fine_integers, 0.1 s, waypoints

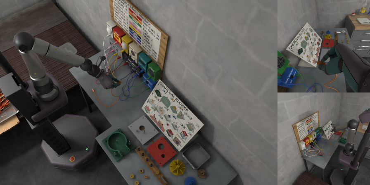R 444 -266 333, 64 -12 -76, -19 -98 0, 0, tips 17 35 125, 16 56 125, 7 45 62, -10 43 56, -22 42 51. Base. Camera 30 -981 1634, 32 39 -87, 79 -62 1
44392,-26632,33274,28711,-2696,10710,8,1700,3540,12473,1609,5595,12524,660,4503,6248,-1044,4337,5555,-2195,4165,5067,0,0,0

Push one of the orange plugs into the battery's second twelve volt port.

44357,-26351,31674,28655,-2915,10743,0,1900,5940,11473,2009,3295,11424,656,4506,6283,-1066,4305,5555,-2099,4027,5196,63,35,-1
